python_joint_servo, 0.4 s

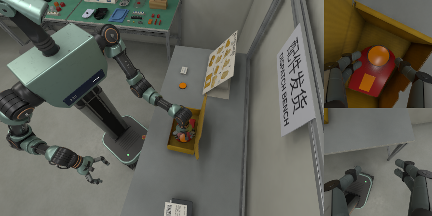R joints -29 29 139 25 -75 93, 369 -249 163, 47 17 -87, 34 -94 0, 72, tips 0 -45 145, 12 44 147, -12 44 147. L joints 25 -2 75 2 -94 47, 573 206 85, 10 -7 -99, -69 -72 -2, 72, tips 0 45 146, 12 -44 146, -12 -44 146. Torso joints 821. Base. Camera 748 -77 1076, -37 31 -88, 76 65 -9
right.servo_j([-0.497, 0.514, 2.419, 0.439, -1.307, 1.618])
right.gripper.move(0.072)
right.move_thumb(0.000, -0.045, 0.145)
right.move_index(0.012, 0.044, 0.147)
right.move_middle(-0.012, 0.044, 0.147)
left.servo_j([0.432, -0.037, 1.316, 0.031, -1.644, 0.825])
left.gripper.move(0.072)
left.move_thumb(0.000, 0.045, 0.146)
left.move_index(0.012, -0.044, 0.146)
left.move_middle(-0.012, -0.044, 0.146)
torso.move(0.821)
base.move(0.000, 0.000, 0.000)

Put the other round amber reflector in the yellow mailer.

right.servo_j([-0.494, 0.509, 2.419, 0.438, -1.312, 1.615])
right.gripper.move(0.073)
right.move_index(0.012, 0.045, 0.147)
left.servo_j([0.432, -0.036, 1.312, 0.032, -1.641, 0.825])
left.move_middle(-0.012, -0.043, 0.146)
torso.move(0.864)
